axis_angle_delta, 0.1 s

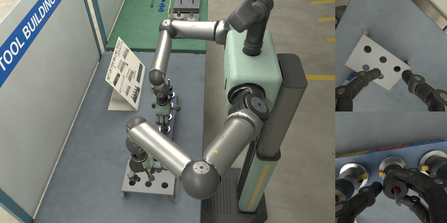R 423 -76 147, 0 1 -100, 9 100 1, 37, tips 0 -23 144, 23 12 144, 0 32 148, -23 15 145. L 453 351 315, 1 0 -100, 85 52 1, 32, tips 0 26 145, 23 -103 129, 0 -24 146, -23 -102 129. Base. Camera 259 891 1346, 9 -65 -75, -99 -9 -5

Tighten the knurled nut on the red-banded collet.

right position: 0.0 0.0 2.7; rotation: -0.03 0.05 1.00 1.5; gripper: 5.5; thumb: 0.0 -1.2 0.1; index: 0.0 2.3 0.2; middle: 0.0 0.9 -0.1; ring: 0.0 2.0 0.1
left position: 0.0 0.0 0.0; gripper: 3.2; thumb: 0.0 0.0 0.0; index: 0.0 0.0 0.0; middle: 0.0 0.0 0.0
base: 0.0 0.0 0.0
